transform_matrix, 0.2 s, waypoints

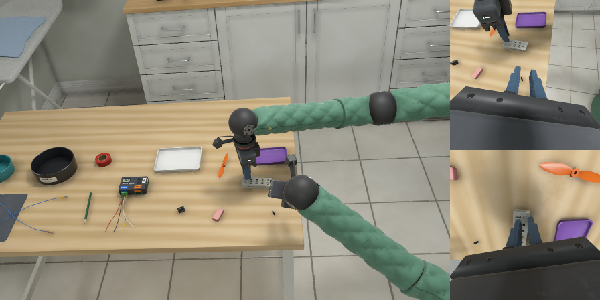R 1010 -374 841, 2 0 -100, 6 -100 0, 14. L 928 -202 915, 9 -74 -66, -95 14 -29, 20. Camera 1120 818 1952, -3 -77 -64, -99 12 -10
right matrix: 0.998 0.065 0.015 1.010 0.065 -0.998 -0.004 -0.374 0.015 0.005 -1.000 0.841; gripper: 0.014
left matrix: -0.303 -0.949 0.093 0.928 -0.656 0.137 -0.742 -0.202 0.692 -0.286 -0.663 0.915; gripper: 0.020

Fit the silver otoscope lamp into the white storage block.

right matrix: 0.989 0.062 0.134 1.003 0.066 -0.998 -0.021 -0.374 0.132 0.030 -0.991 0.868
left matrix: -0.303 -0.948 0.093 0.928 -0.656 0.137 -0.743 -0.202 0.692 -0.286 -0.663 0.915
